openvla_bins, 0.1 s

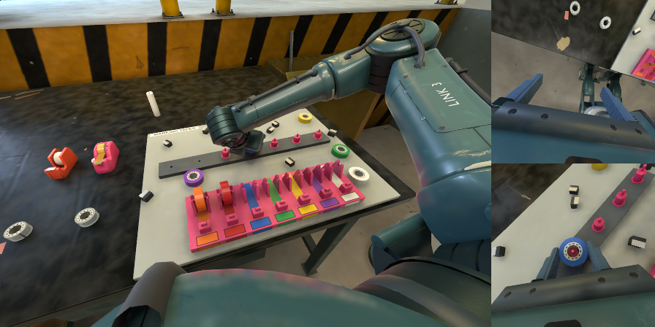R 15 -61 569, 28 5 96, 92 27 -28, 51. L -409 49 97, 0 71 70, 93 -26 26, 110. Base. Head -22 45. Camera 415, 0 -71 -70

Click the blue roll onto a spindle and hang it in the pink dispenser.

128 132 132 128 128 128 94 128 128 128 128 128 128 255 128 128 128 128 128
